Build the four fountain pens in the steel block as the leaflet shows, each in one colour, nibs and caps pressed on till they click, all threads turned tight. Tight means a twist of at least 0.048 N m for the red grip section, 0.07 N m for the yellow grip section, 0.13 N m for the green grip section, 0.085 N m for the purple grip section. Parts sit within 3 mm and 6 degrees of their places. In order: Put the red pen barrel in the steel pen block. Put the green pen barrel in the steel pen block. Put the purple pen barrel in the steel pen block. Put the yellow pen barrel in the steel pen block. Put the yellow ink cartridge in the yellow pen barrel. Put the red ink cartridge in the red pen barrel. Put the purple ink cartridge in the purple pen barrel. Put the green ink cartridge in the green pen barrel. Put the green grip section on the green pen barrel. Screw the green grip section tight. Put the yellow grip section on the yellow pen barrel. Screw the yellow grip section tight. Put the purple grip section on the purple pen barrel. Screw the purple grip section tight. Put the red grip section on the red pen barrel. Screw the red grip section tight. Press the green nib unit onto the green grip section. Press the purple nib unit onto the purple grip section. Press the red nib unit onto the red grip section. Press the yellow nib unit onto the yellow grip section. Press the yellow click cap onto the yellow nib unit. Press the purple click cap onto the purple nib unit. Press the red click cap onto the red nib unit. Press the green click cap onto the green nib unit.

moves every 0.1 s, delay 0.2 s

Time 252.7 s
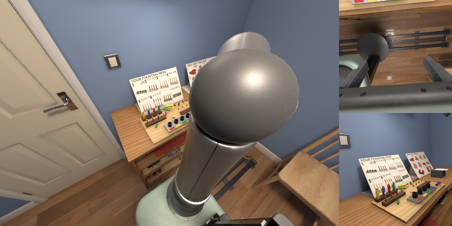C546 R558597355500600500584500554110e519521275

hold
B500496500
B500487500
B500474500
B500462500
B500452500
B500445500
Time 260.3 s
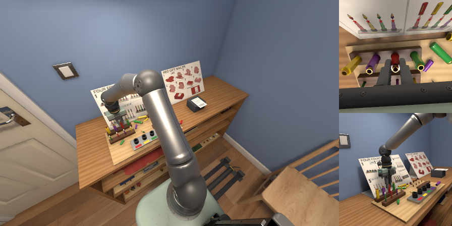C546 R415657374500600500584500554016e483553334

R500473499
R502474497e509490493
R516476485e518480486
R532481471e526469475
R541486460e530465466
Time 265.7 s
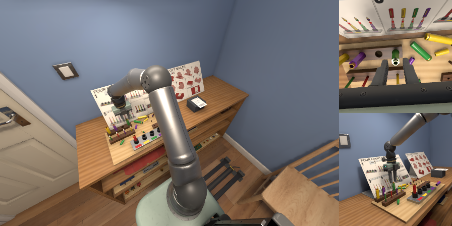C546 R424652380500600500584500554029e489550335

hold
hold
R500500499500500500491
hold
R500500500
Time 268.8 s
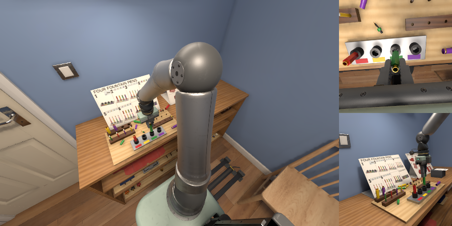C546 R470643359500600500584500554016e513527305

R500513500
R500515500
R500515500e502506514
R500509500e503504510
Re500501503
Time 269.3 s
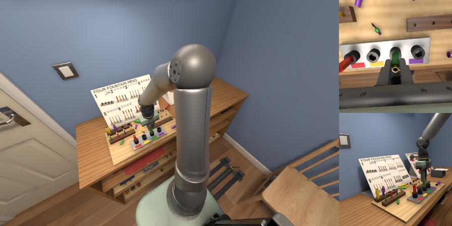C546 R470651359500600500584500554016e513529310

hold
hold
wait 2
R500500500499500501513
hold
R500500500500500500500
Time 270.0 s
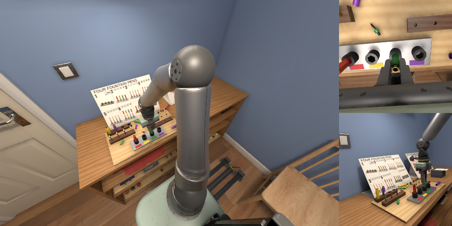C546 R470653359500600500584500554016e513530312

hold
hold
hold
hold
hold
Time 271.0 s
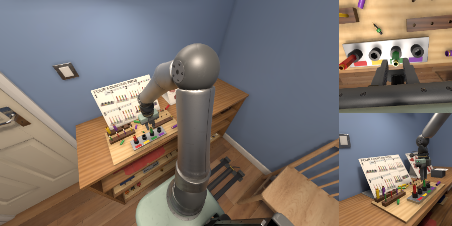C546 R469646360499600500584501554029e514528309

R446495508
R440500509
R440502508
R440503508501500500500
R440504508
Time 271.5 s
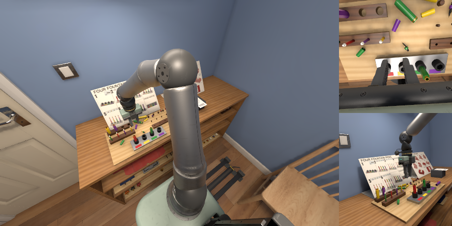C546 R439641364500600499584501554029e501535319

R442507508
R445509508
R458512506e472526516
R473513504
R488508502
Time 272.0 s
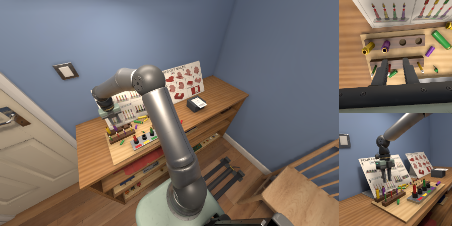C546 R409646368500600500584500554029e482549330

hold
R500500500
hold
R500502500
R500510501
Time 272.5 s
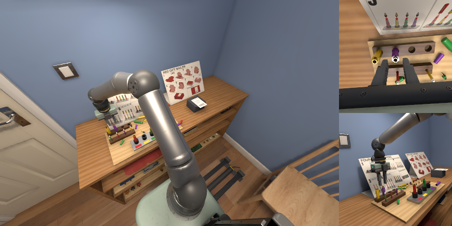C546 R406648368500600500584500554029e479552331

R500519501
R500520500
R500516500
R500509500
R500503500
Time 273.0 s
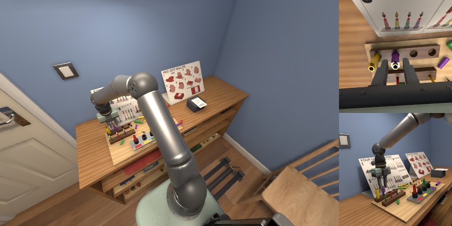C546 R405656368500600500584500554029e477555333

hold
R500500500500500500491
hold
hold
hold
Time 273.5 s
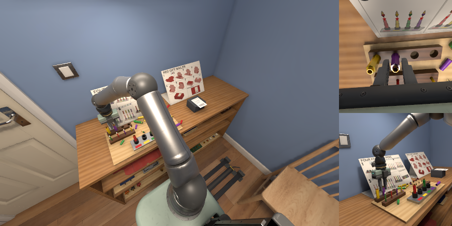C546 R405657368500600500584500554020e477555333

R500500500500500500491
hold
hold
hold
R500490500
R500480500
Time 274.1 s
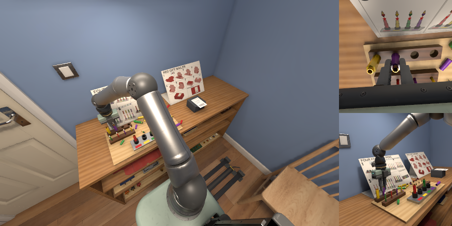C546 R405657368500600500584500554016e477555333

R500474500
R503474500
R515471500
R530469499
R545473499
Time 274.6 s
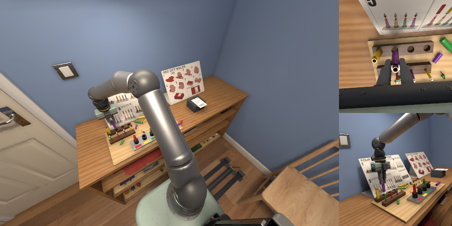C546 R408643368500600500584500554016e482548329

R554480499e539473482
R559486499e539475480
R560491498e535478477
R561495498e531481475
R561499499e527483475
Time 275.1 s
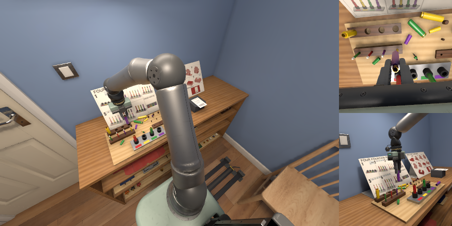C546 R434633368499600500584500554016e498536321

R561504499e524486476
R560508499e520489478
R558513499e517493483
R552517499e514496490
R536519499e509499499
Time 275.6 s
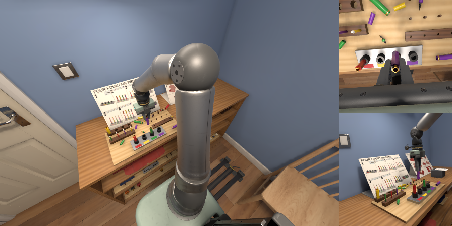C546 R471636367499600500584501554016e515527306

R519519499
R508512500
hold
hold
R499500500
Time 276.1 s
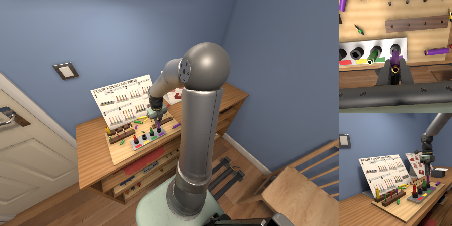C546 R482643367500600500584500554016e518527307

R499501500
R500505500
R500510500
R500513500
R500514500
R500515500
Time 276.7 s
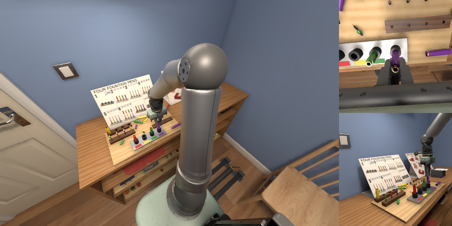C546 R482646367500600500584500554016e518528308

R500514500
R500509500
hold
hold
hold
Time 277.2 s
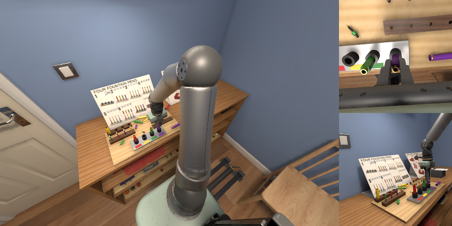C546 R482653367500600500584500554016e517530313

R500500500500500500513
hold
hold
hold
hold
hold
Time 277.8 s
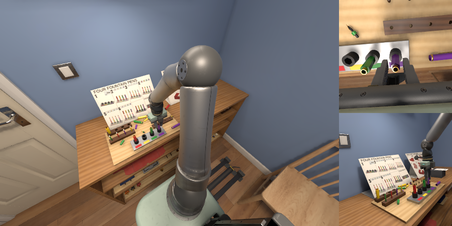C546 R482653367500600500584500554029e517530313

hold
hold
R500487500
R497474500
R483473499
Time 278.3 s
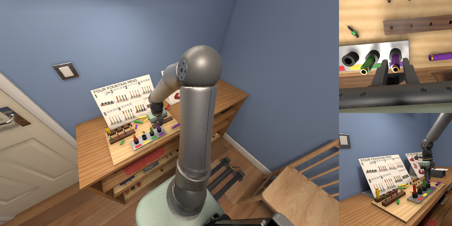C546 R482652367500600500584500554029e517529312

R467481499
R451489498
R440495497
R435499497
R436500496e475515524
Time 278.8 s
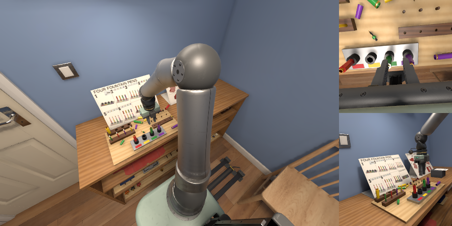C546 R465641366500600500584500554029e510529312

R436501496
R436503497
R436504497
R437505497
R437506497
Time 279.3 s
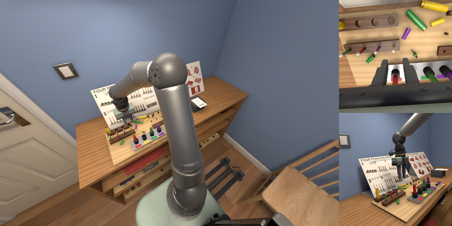C546 R429642364500600500584500554029e493539323

R440508497
R453511498
R469512498
R485508499
hold
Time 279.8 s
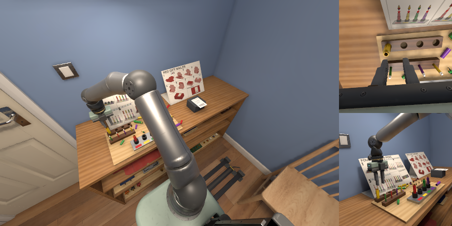C546 R398646362500600500584500554029e474553329

hold
hold
R500510501
R500520501e497509507
R500521500e497509507
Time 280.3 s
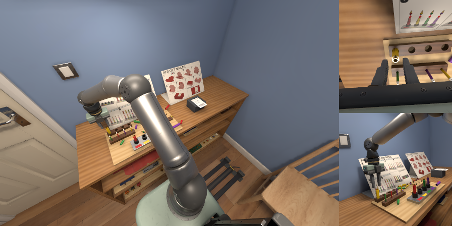C546 R396648362500600500584500554029e473554329

R501516500e497507505
R501509500
R500503500
hold
R500500500500500500491
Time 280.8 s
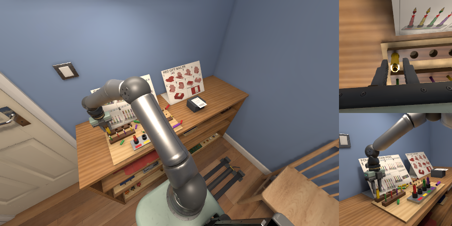C546 R396657362500600500584500554029e471557331

hold
hold
hold
R500500500500500500491
hold
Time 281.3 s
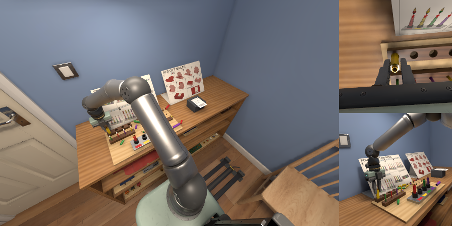C546 R396657362500600500584500554020e471557331

hold
hold
R500490500
R500479500
R500474500
R502474499
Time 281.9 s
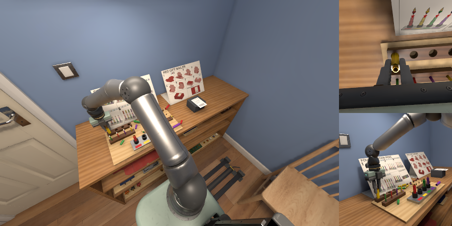C546 R396653362500600500584500554016e472556330

R514470497
R529467495
R544471493
R554479491
R559487490
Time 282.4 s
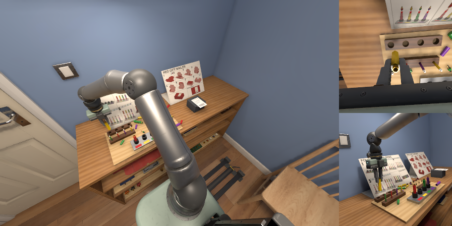C546 R405637361499600500584500554016e484543323

R560493489
R561500489
R561505489
R558512490
R551518491
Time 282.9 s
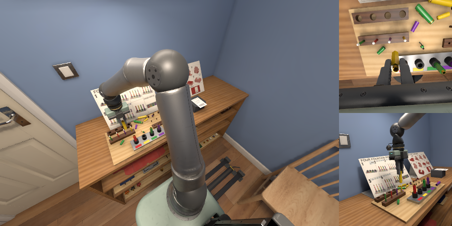C546 R435633356499600500584500554016e501531311

R535522494e511497495
R519521497e506501505
R507512499
hold
R500500500
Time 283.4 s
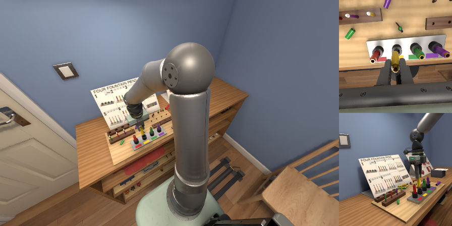C546 R458643352500600500584500554016e509527304

hold
R500501500
R500505500501500499500
R500511501
R499513501
R500513500
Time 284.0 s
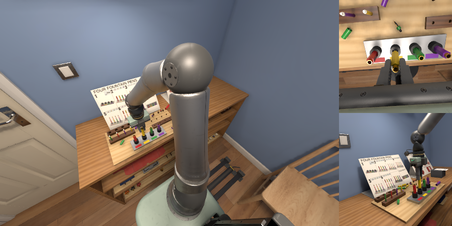C546 R458644352500600500584499554016e509527305

R500514500
R500515500
R500510500
hold
hold
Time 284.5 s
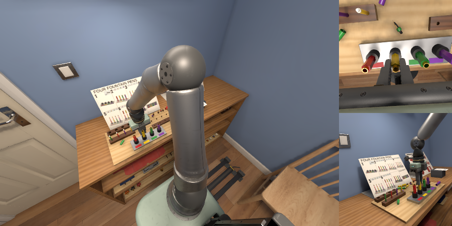C546 R458652352501600501584499554016e507529310

R500500500500500500513
hold
hold
hold
hold
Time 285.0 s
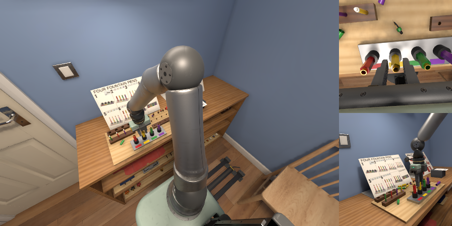C546 R458653352501600501584499554029e507530311

hold
hold
hold
hold
hold
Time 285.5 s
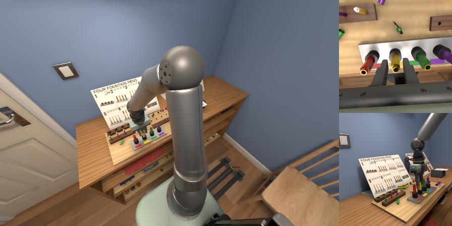C546 R458653352501600501584499554029e507529311

hold
hold
hold
R500489500
R499479501
R495475503
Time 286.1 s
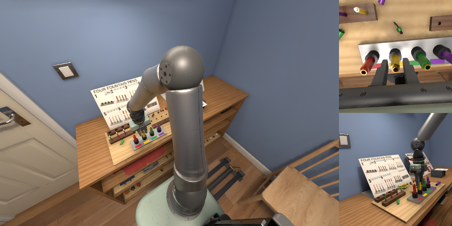C546 R458653352501600501584499554029e507529311

R488478507499500500491
R474487514
R462498521
R458507525
R461512523
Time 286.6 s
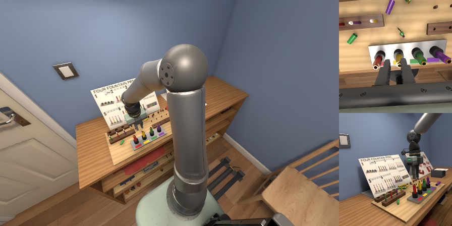C546 R450642357500600500584500554020e504530312

R472516516
R484516509e491513518
R493509504
hold
hold
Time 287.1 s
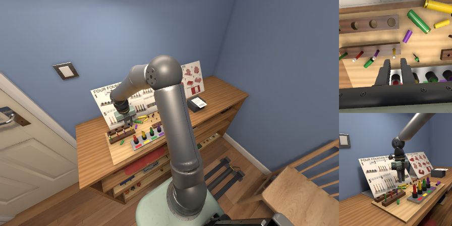C546 R435648365501600500584499554020e496539324

hold
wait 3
R501500500
hold
hold
hold
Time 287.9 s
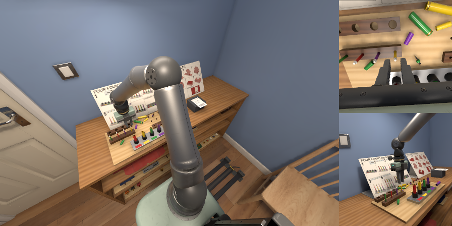C546 R434649366500600500584500554020e496539324

R500506500
R500512500
R500514500
R500511500500500501500
R500506499
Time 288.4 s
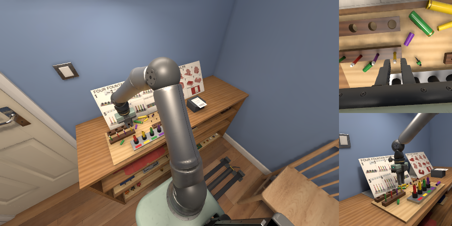C546 R434653366501600500584500554020e495541326

hold
R499500500
R499500500500500500491
R500500500
hold
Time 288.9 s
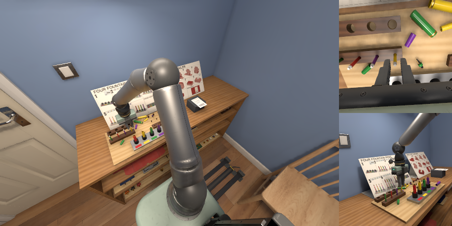C546 R434655365500600500584500554010e495541327

hold
R500500500500500500497
hold
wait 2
R500491500
R500482500
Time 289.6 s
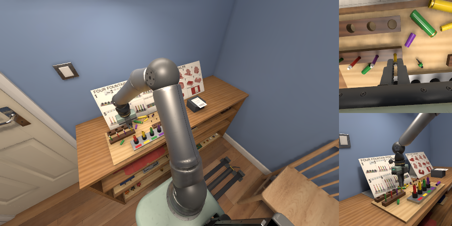C546 R434655365500600500584500554007e495541327

R500477500
R501477500
R508474496
R516471491
R527470484
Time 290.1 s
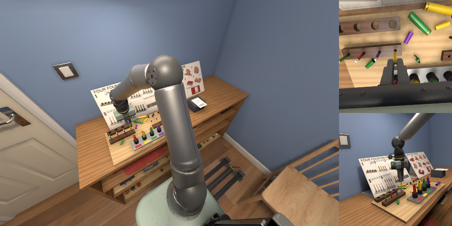C546 R434645365500600500584500554007e497538323

R536471479
R540475476
R538482478
R528494484
R516505491
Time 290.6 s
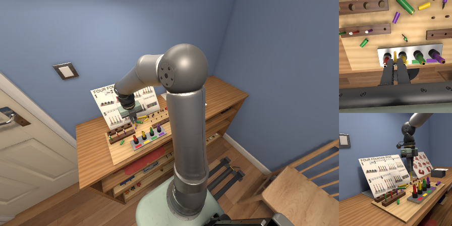C546 R452629355499600500584500554007e510525298

R507506497
R502502499
hold
hold
hold
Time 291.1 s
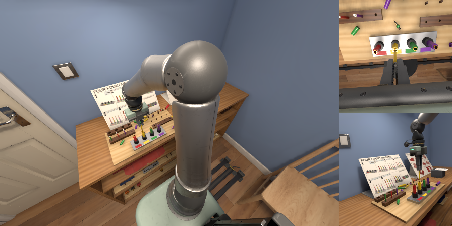C546 R459629352500600500584500554007e511524294

hold
hold
R499500500
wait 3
R500505500501500499500
R500510500
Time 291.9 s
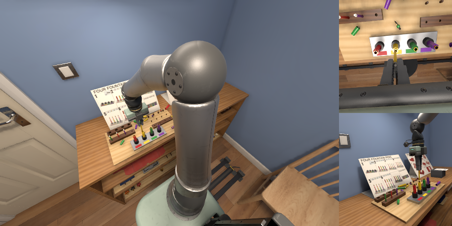C546 R458629352500600500584500554007e511524295

R500514500500500499500
R501517500
R500523500
R500526500
R500523500
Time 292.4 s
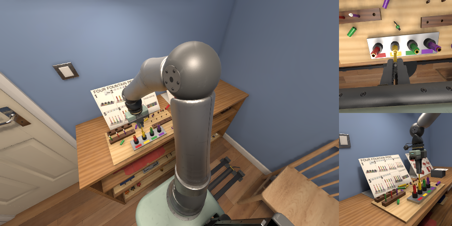C546 R458635352501600501584499554007e510525298

R500517500
R500509500
hold
hold
hold
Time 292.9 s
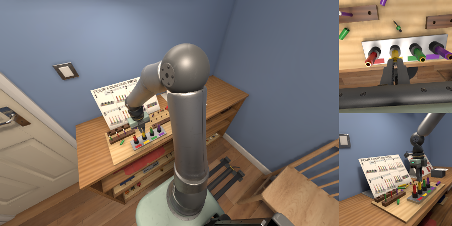C546 R458646352501600501584499554007e508527306

R500500500500500500513
hold
hold
hold
hold
